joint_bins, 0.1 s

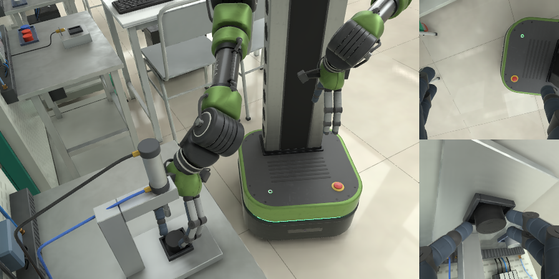R joints 11 20 51 -47 -65 -34, 630 -421 753, 54 -21 -82, 55 83 15, 41, tips 0 -29 145, 12 29 147, -12 29 147. L joints -41 -2 88 27 -111 44, 302 -35 769, 7 -7 -100, -100 0 -7, 126, tips 0 75 145, 12 -74 147, -12 -74 147. Torso joints 690. Camera 1024 -309 1364, -74 -4 -67, 3 100 -8

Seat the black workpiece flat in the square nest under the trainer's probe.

126 119 147 131 120 122 140 128 124 128 128 132 128 128 132 128 128 128 128 128 128 128 255 128 128 128 128 128 128 128 128 128 128
